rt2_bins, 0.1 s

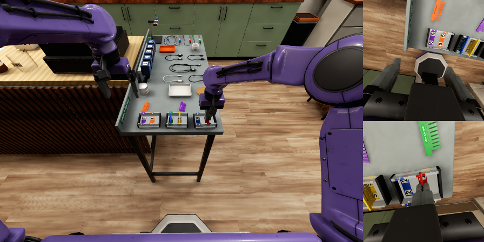R 557 -126 40, 0 0 -100, 4 -100 0, 3. L 529 206 205, 0 0 -100, 0 -100 0, 94. Camera 126 -1 551, 62 -1 -78, -1 -100 0

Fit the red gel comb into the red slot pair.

0 128 128 128 128 128 128 255 128 128 128 128 128 128 0
